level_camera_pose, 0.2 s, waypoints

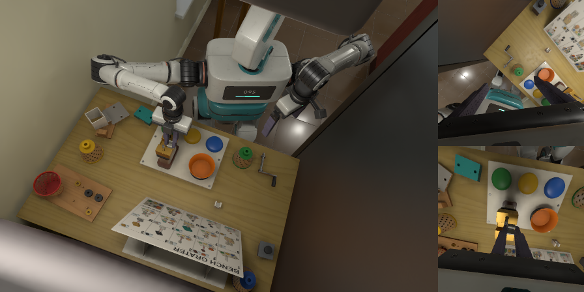R -57 1002 450, -5 99 -14, 95 0 -32, 19. L 319 812 461, 0 100 0, -81 0 -58, 128. Base. Camera 1171, 12 91 40, 99 -13 0
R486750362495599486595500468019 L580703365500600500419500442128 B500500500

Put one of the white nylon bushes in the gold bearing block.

R486750363496599485595499468029 L580703365500600500418500442128
